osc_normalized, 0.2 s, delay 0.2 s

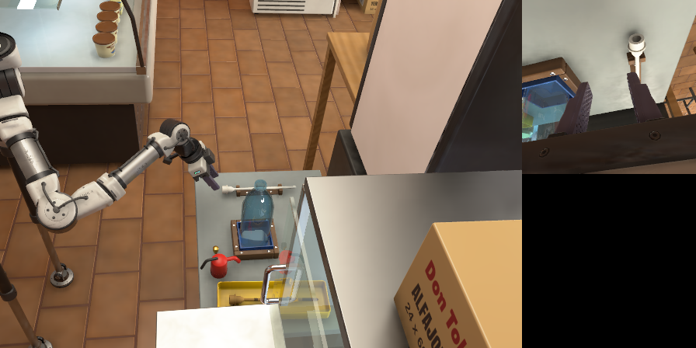R 784 -2 118, 49 5 -87, -10 100 0, 42. Camera 810 -1041 1196, 8 70 -71, 100 -2 8

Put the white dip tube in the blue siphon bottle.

[0.019, 0.063, -0.090, -0.002, 0.001, 0.005, 0.24]
